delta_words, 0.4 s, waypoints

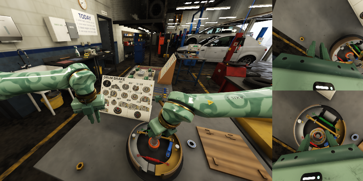R 88 364 255, -16 94 29, 87 0 49, 52. L -185 325 287, 0 100 1, 97 -1 23, 16. Base. Head 14 31. Camera 1394, 0 51 86, 100 0 0

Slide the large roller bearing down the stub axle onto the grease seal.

R down 43 near 1 tipaway 0 close 10 L right 0 B500500500
